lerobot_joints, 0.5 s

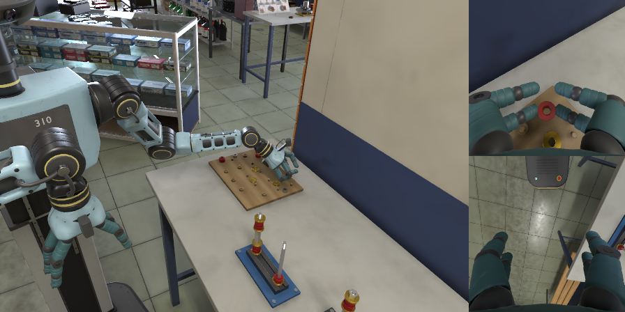R joints 100 20 -83 99 101 -99 -9, 411 -8 292, 0 0 -100, 0 100 0, 112, tips 19 -66 131, 19 66 131, -19 66 131, -19 -66 131. L joints -17 27 57 84 46 -46 68, 329 742 63, 63 49 -60, 61 -80 0, 17, tips 19 17 109, 19 -17 109, -19 -18 110, -19 18 110. Torso joints 787. Base. Camera 883 -94 802, -60 57 -57, 67 74 3
{"right_j1.pos": 99.6, "right_j2.pos": 19.6, "right_j3.pos": -83.1, "right_j4.pos": 98.8, "right_j5.pos": 100.6, "right_j6.pos": -98.5, "right_j7.pos": -9.4, "right_grip.pos": 100, "right_thumb_x.pos": 18.6, "right_thumb_y.pos": -65.8, "right_thumb_z.pos": 131.2, "right_index_x.pos": 18.6, "right_index_y.pos": 65.7, "right_index_z.pos": 131.2, "right_middle_x.pos": -18.6, "right_middle_y.pos": 65.7, "right_middle_z.pos": 131.2, "right_ring_x.pos": -18.6, "right_ring_y.pos": -65.7, "right_ring_z.pos": 131.2, "left_j1.pos": -16.9, "left_j2.pos": 26.7, "left_j3.pos": 57.5, "left_j4.pos": 84.1, "left_j5.pos": 46.2, "left_j6.pos": -45.9, "left_j7.pos": 67.6, "left_grip.pos": 16, "left_thumb_x.pos": 18.6, "left_thumb_y.pos": 16.9, "left_thumb_z.pos": 109.2, "left_index_x.pos": 18.6, "left_index_y.pos": -16.7, "left_index_z.pos": 109.0, "left_middle_x.pos": -18.6, "left_middle_y.pos": -18.3, "left_middle_z.pos": 109.9, "left_ring_x.pos": -18.6, "left_ring_y.pos": 18.4, "left_ring_z.pos": 110.0, "t1.pos": 786.9, "forward.pos": 0.0, "left.pos": 0.0, "turn_left.pos": 0.0}

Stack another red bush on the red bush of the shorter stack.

{"right_j1.pos": 99.6, "right_j2.pos": 19.5, "right_j3.pos": -83.1, "right_j4.pos": 98.8, "right_j5.pos": 100.6, "right_j6.pos": -98.5, "right_j7.pos": -9.4, "right_grip.pos": 100, "right_thumb_x.pos": 18.6, "right_thumb_y.pos": -65.8, "right_thumb_z.pos": 131.2, "right_index_x.pos": 18.6, "right_index_y.pos": 65.7, "right_index_z.pos": 131.2, "right_middle_x.pos": -18.6, "right_middle_y.pos": 65.7, "right_middle_z.pos": 131.2, "right_ring_x.pos": -18.6, "right_ring_y.pos": -65.7, "right_ring_z.pos": 131.2, "left_j1.pos": -6.5, "left_j2.pos": 15.4, "left_j3.pos": 44.8, "left_j4.pos": 110.5, "left_j5.pos": 11.7, "left_j6.pos": -62.7, "left_j7.pos": 96.0, "left_grip.pos": 16, "left_thumb_x.pos": 18.6, "left_thumb_y.pos": 17.5, "left_thumb_z.pos": 109.3, "left_index_x.pos": 18.6, "left_index_y.pos": -16.9, "left_index_z.pos": 109.1, "left_middle_x.pos": -18.6, "left_middle_y.pos": -14.3, "left_middle_z.pos": 107.9, "left_ring_x.pos": -18.6, "left_ring_y.pos": 14.4, "left_ring_z.pos": 108.0, "t1.pos": 786.9, "forward.pos": 0.0, "left.pos": 0.1, "turn_left.pos": 0.0}
